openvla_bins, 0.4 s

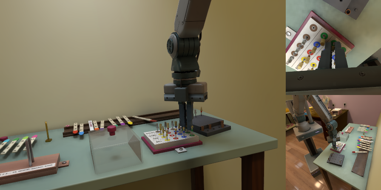R 126 86 587, 8 98 16, 87 1 -49, 5. Camera 232, -8 -98 -16

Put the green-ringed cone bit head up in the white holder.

128 127 128 128 128 128 36
